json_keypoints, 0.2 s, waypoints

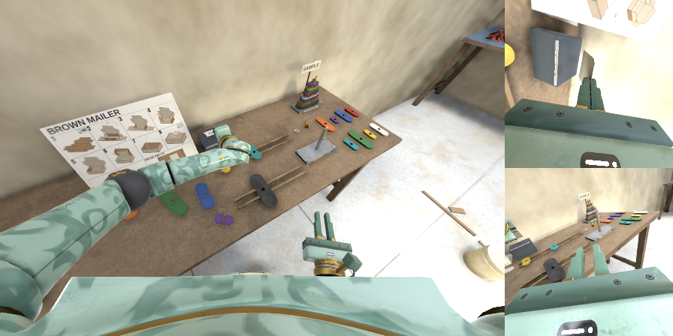R 293 -204 144, 99 -15 -8, -15 -99 -1, 17. L 633 144 161, 81 47 -35, 30 17 94, 0. Base. Head 0 54. Camera 123 0 630, 58 0 -81, 0 -100 0
{"right": {"points": [174.6, -186.9, 154.0, 295.6, -186.2, 144.0, 290.1, -222.8, 143.8]}, "left": {"points": [535.3, 87.9, 202.3, 635.6, 146.2, 170.1, 629.5, 142.8, 151.2]}, "base": [0.0, 0.0, 0.000], "head": [0.000, 0.951]}

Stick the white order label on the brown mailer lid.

{"right": {"points": [174.3, -186.4, 155.2, 295.3, -185.7, 144.7, 289.9, -222.3, 144.6]}, "left": {"points": [455.8, 87.2, 202.6, 555.6, 146.3, 170.0, 549.6, 142.7, 151.3]}, "base": [-0.2, -0.2, 0.000], "head": [0.002, 0.951]}
